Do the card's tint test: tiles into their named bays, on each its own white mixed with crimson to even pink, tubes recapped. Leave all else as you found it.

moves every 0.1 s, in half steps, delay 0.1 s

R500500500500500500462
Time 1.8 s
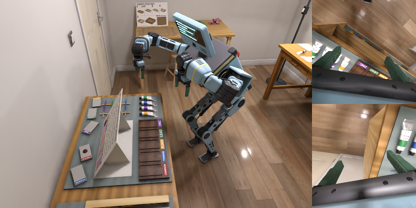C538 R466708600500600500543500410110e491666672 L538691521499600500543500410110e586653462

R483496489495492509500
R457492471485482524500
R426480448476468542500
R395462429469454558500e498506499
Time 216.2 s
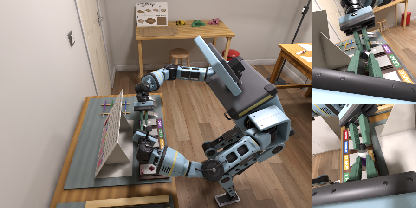C538 R480708462505562422400500494008e524683567 L481704456494520598586551495022e559706386

R500500500500500500497
hold
R500500500500500500540
R501494508500502500540
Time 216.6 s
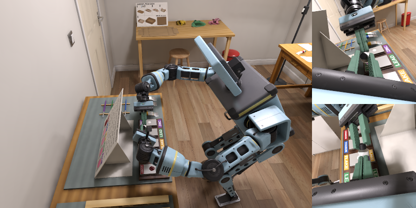C538 R480708462505562422400500494006e524684567 L481704456494520598586551495022e559706386

R502486520502504502540
R506486521503518510500
R513494512506536519500
R517498506507542523500
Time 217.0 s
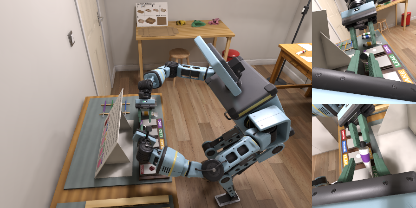C538 R481706466493563423400495504046e525681572 L481704456494520598586551495022e559706386

R516500502506538521500
R514504502506536519500
R512506499506538519500
R513506495506540521500
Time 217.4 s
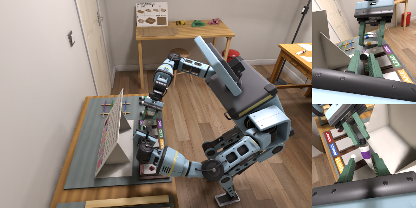C538 R484707467462564433408478531046e528669577 L481704456494520598586551495022e559706386

R511506493506540521500
R505508493507546523500
R503512490507552527500e479500417
R504512486507554529500e482498393
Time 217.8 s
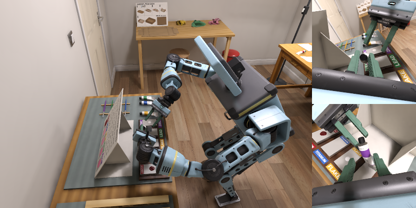C538 R487708465433558453427461557046e526667569 L481704456494520598586551495022e559706386

R502512486507554529500e487500382
R495516487509556529500
R491512487509554527500e507504366
R493514489509550525500e521490374
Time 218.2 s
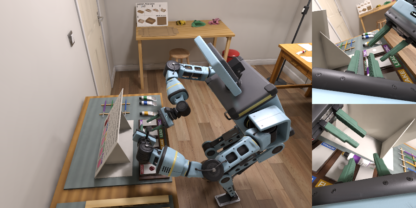C538 R487711462410541489465445576046e523667545 L481704456494520598586551495022e559706386

R495510491507542523500e529482389
R496506496504526515500e522488430
hold
hold
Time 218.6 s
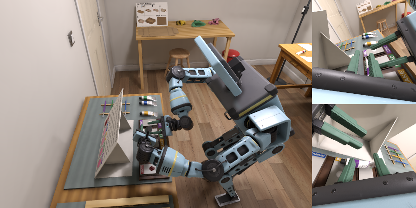C538 R486713461405528514493439579046e528665523 L481703455494520598586551495022e559706386

hold
R498502500503490490500 L501496476500500500506
R494502499506478481500 L504490450
R492502501509466471500 L506486434
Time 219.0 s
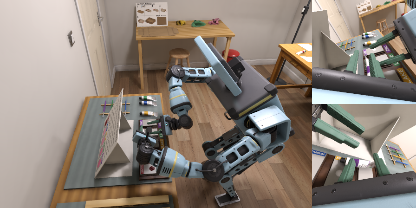C538 R485713461406535507483438577046e527663527 L481703450493520598586551495028e560705384

R492506501513458461500 L504486428
R492506501513454457500 L504486432
R492506503513452457500 L505488442
R493506505513452457500 L504494468
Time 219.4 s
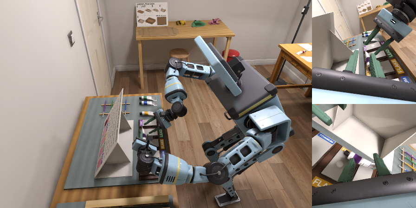C538 R483714461423562483442443558046e525659545 L482700436493520598586552495028e562702380

R494504503513452457500 L501498490
R490506499513452457500
R486510496513452457500
R485514494513452457500
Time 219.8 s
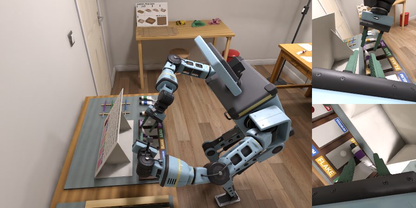C538 R481715461452582470414461532046e525660553 L482699435494520598586552495028e562702380

R485514494513454457500
R487514494512456461500
R488512497510460465500
R490514499507468473500
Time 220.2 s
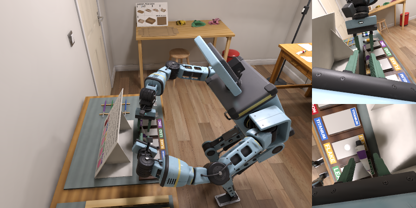C538 R478718460490594468401489498046e523668546 L482699435494520598586551495028e562702380

R494516499504480484500
R498512500503490492500
hold
hold
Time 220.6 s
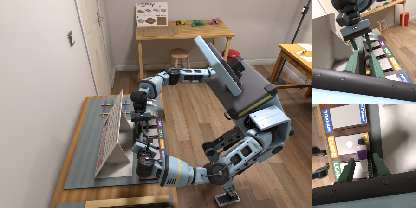C538 R477721460505595470401501484046e523673536 L482699435494520598586551495028e562702380

R500508500
R502516498
R504526498500502500500
R504530498
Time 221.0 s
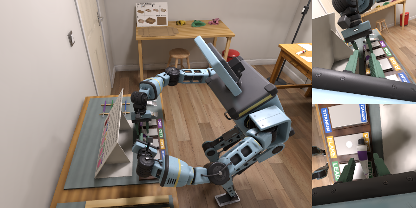C538 R478724460505595470401500485046e523674537 L482699435494520598586552495028e562702380

R502528498
R500522498
R500518500
R500512500
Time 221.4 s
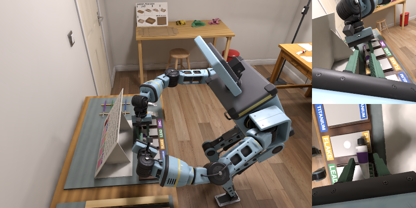C538 R478729459505595470401500485046e523676537 L482699435494520598586551495028e562702380

hold
hold
R500500500500500500497
R500500500500500500496
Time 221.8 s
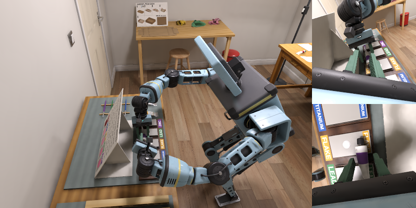C538 R478730459505595470401500485044e523677537 L482699435494520598586551495028e562702380

R500500500500500500497
hold
R500500500500500500497
hold
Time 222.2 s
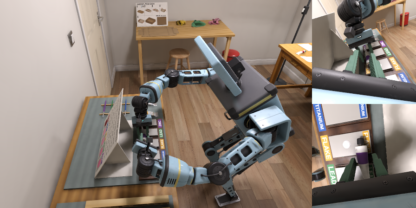C538 R478730459505595470401500485037e523677537 L482699435494520598586551495028e562702380

R500500500500500500497
hold
R500500500500500500497
hold
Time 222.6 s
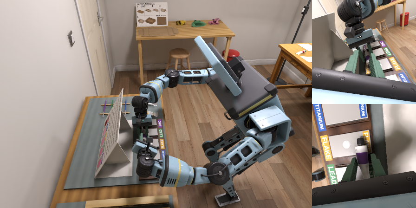C538 R478730459505595470401500485031e523677537 L482699435494520598586551495028e562702380

R500500500500500500497
hold
R500500500500500500497
hold
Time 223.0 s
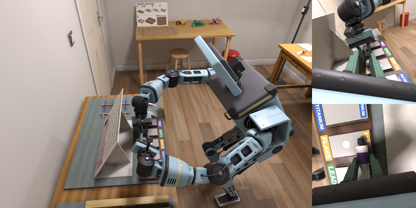C538 R478730459505595470401500485026e523677537 L482699435494520598586551495028e562702380

R500500500500500500497
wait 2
R502486500
R506470501
R510454503500502500500
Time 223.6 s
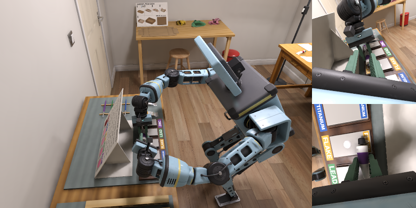C538 R478728459505595470401500485025e523677537 L482699435494520598586551495028e562702380

R513450512500508498500
R510458537499524494500
R505474565497540490500
R501486583495550487500
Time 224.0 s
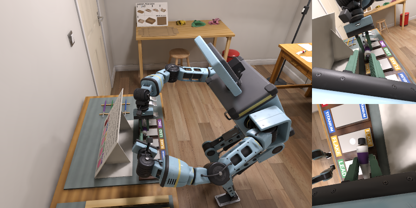C538 R480718467503595468400504503025e523671548 L482699435494520598586551495028e562702380

R502492591498556486500
R501494593498558484500e515484598
R499492593496558485500
R499494593493558487500
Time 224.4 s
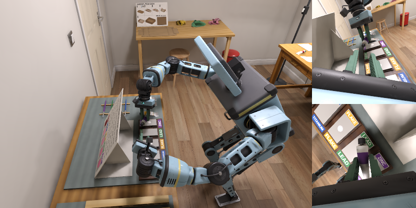C538 R481717485500594465409514539025e524669564 L482700435494520598586551495028e562702380

R499492595491558487500
R497492592489558489500
R498492590489558491500
R497494592487558490500e549502584
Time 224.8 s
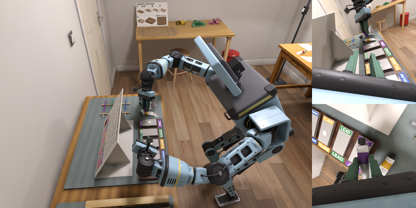C538 R480715505491591460436525572025e531668585 L482699435494520598586552495028e562702380

R498496590487558490500e550500574
R499510582487558490500
R498532570489554493500
R498550552489548495500
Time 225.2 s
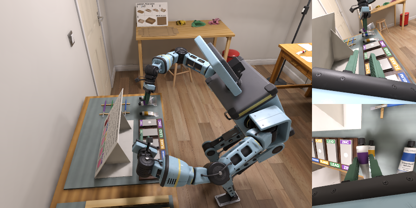C538 R480717524479588458474536589025e542670602 L482700435494520598586551495028e562702380

R502562532490538497500
R502550516494522499500
R499532506
R500514500
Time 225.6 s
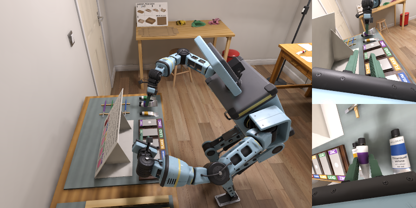C538 R480728530470586459496542591025e548675610 L482699435494520598586551495028e562702380

hold
hold
R500500500
R500502500
R500512500
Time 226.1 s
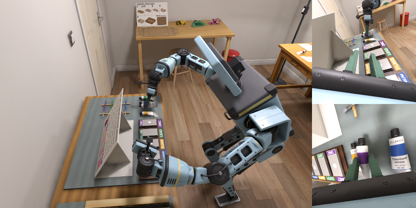C538 R480729530470586459496542591025e548676610 L482699435494520598586552495028e562702380

R500522500
R500526500
R500522500e496500498
R500518500
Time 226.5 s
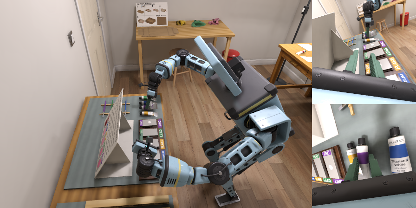C538 R480734530471586459495542591025e548677609 L482699435494520598586551495028e562702380

R500514500500500500506
hold
hold
hold
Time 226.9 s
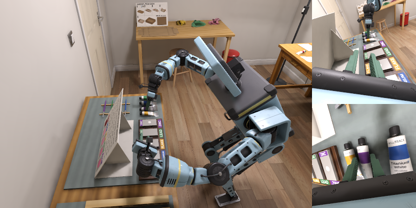C538 R480736530470586459495542591031e548677609 L482699435494520598586552495028e562703379

R500500502500500500507
R500498504
R499496510500502500508
R499492512
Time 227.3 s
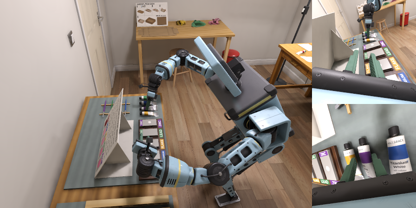C538 R480736530470586459496542591045e548677609 L482699435494520598586552495028e562703379

R499492512
R499486510
R501478510
R500460516
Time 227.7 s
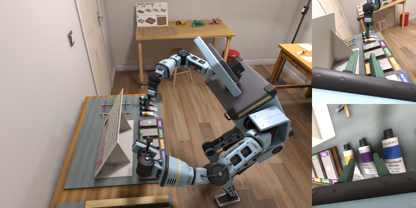C538 R480732534470586459496542591046e550677611 L482699435494520598586551495028e562703379

R498446520502500502500
R499460522509500509500
R501484524520502518500
R502494532531506528500
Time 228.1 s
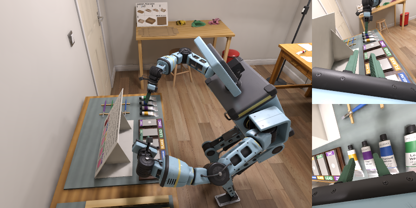C538 R480725538466586463494537593046e552675613 L482699435494520598586552495028e562703379

R502492538538506537500e517488512
R503492541540506539500e515488510
R504494537536506536500e509500507
R501504522523504525500e504504502
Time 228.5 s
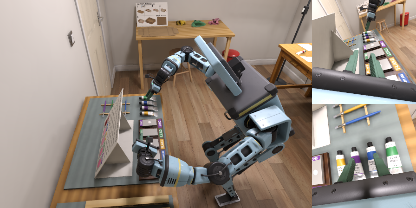C538 R481723546443581489493509599046e556673615 L482699435494520598586552495028e562702380

R499510510511502511500e500506502
Re498502498
R500504502502500502500
R500502500
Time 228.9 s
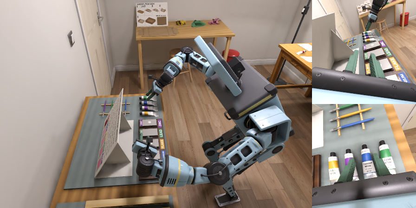C538 R481725548436576496494500600046e556674616 L482700435494520598586551495028e562703380

R500500500500500500500
R500502500
R498512502
R494524501
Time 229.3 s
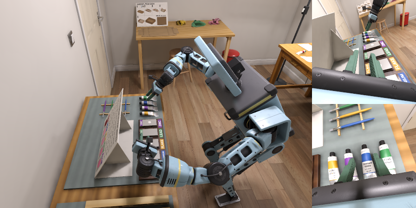C538 R480725548436576496494500600046e556674616 L482699435494520598586552495028e562702379

R490536503
R487544505
R490542503
R494534501
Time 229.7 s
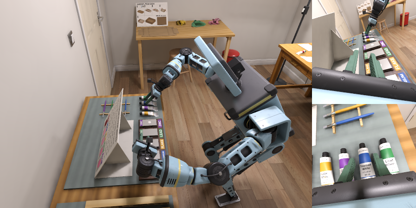C538 R478733549436577496494499600046e555676615 L482699435494520598586551495028e562702379

R498522502
R500514500
R500506500
hold
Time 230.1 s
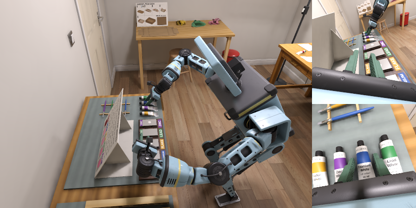C538 R478738549436576496494499600046e554678615 L482699435494520598586551495028e562702379

R500500500500498500497
R500500500500498500496
hold
R500500500500500500497
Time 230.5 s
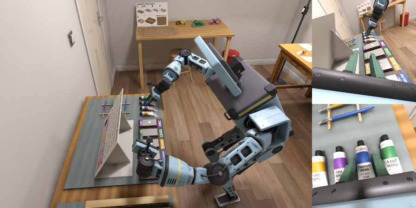C538 R478738549436576496493499600042e554678615 L482699435494520598586551495028e562702380

hold
R500500500500500500497
hold
R500500500500500500497
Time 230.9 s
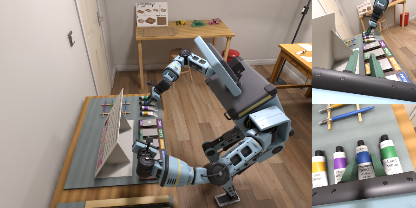C538 R478738549436576496493499600036e554678615 L482699435494520598586551495028e562702380

hold
R500500500500500500497
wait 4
R500482500
R500462498
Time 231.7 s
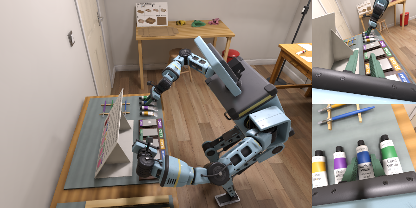C538 R478738549436577496493499600033e554678615 L482699435494520598586551495028e562702380

R499444488500496500500e504480500
R499438472500486502500e500474496
R497446437498468504500e489478489
R499466405498452504500e478482479
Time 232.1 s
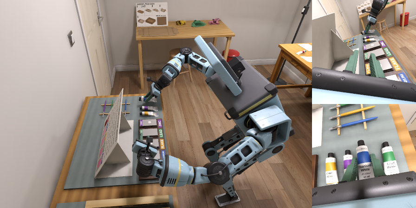C538 R477727546435576492488500599033e554674615 L482699435494520598585552495028e562702380

R499472387497442508500e469482470 L498500500
R502474379495438507500
R502474377495438507500
R504478378495438507500 L500502502500500502500
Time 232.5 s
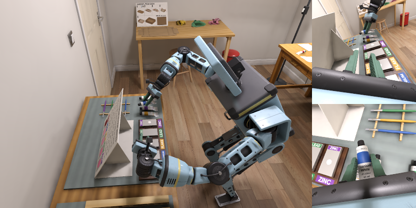C538 R477720523441573465450500586033e548671609 L482699435494520598586552495028e562702380

R504478380493438505500e454488442 L499502508498504516500
R505478382491438505500e454494440 L500504518498508532500
R505476384491438505500 L499506528496512552500
R505476384492438503500 L498506536494514568500
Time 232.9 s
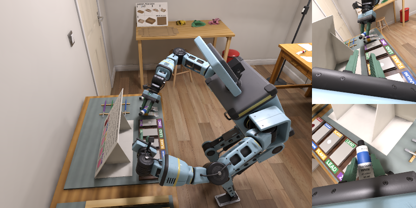C538 R478715496461568439416501554033e538669597 L482700437494520598579561492028e561703381

R507476384492438503500 L499510542494516574500
R509476388492438503500 L498510538496516572500
R508480408494450503500 L498508532497514560500
R507486436494464501500 L499504522497508544500
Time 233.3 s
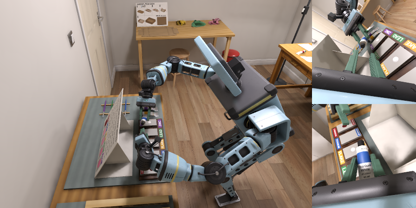C538 R479710471492564424401501511033e527677578 L481702445494521598536592483028e560707384

R504492468496480502500 L501500512497504524500
hold
hold
hold
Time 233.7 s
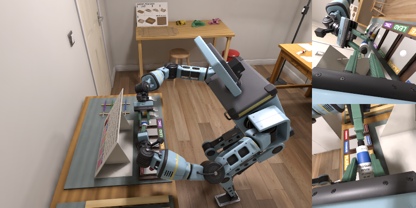C538 R480708462505562422400500493033e524681567 L481702448494521598515597480028e560708386

R500500500 L500500500
hold
L501502506
L500504516502500500500
L499508526
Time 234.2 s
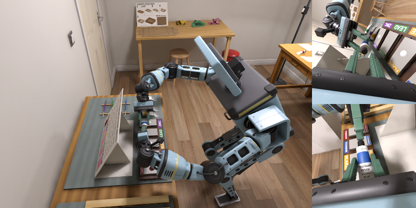C538 R480708462505562422400500494033e524681567 L481702448494521598516597480028e560708386

L498508532502502500500
L497506528
L498504520
L499502510
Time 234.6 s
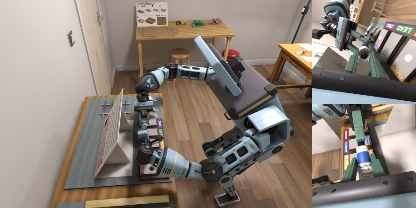C538 R480708463505562422400500494033e524681567 L481704455495519598515597482028e559710389

hold
hold
L500500500500500500497
hold
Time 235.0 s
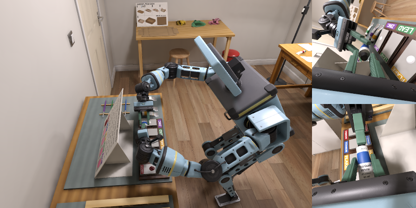C538 R480708462505562422400500494033e524681567 L481704456495520598515597482028e559710389

L500500500500500500497
hold
L500500500500500500497
hold
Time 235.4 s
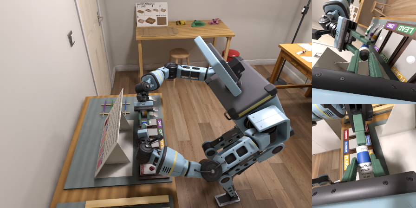C538 R480708462505562422400500494033e524681567 L481704456495520598515597482022e559710389

L500500500500500500497
hold
L502500500500500500497
hold
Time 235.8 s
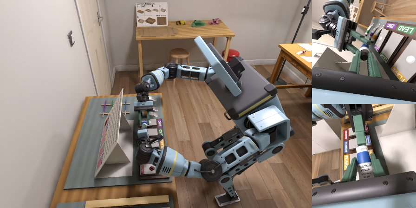C538 R480708463505562422400500494033e524681568 L481704456495520598515597481017e559710389

hold
L500500500500500500497
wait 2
L500500500503490452500e501488492
L500500500505480404500
